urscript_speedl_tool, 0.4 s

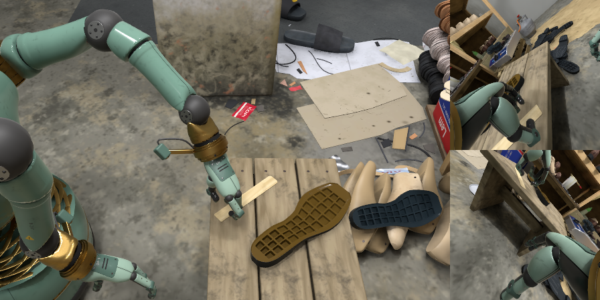R -182 744 369, 0 100 0, 100 0 -4, 81, tips 13 -10 103, 18 89 104, 3 90 105. L -1 682 501, 0 100 0, -65 0 76, 20, tips 13 -16 90, 14 -62 91, 5 -37 62. Camera 950, 0 72 69, 100 0 0

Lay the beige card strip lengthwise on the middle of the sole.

speedl(in_tool([0.000, 0.000, 0.000, 0.00, 0.00, 0.00]), a=5) # right
rq_move(0) # right
set_thumb([0.000, 0.000, 0.000]) # right
set_index([0.000, 0.000, 0.000]) # right
set_middle([0.000, 0.000, 0.000]) # right
speedl(in_tool([-0.001, 0.001, 0.050, 0.01, -0.01, 0.02]), a=5) # left
rq_move(195) # left
set_thumb([0.000, -0.005, 0.000]) # left
set_index([0.001, 0.000, -0.001]) # left
set_middle([0.000, 0.000, 0.000]) # left
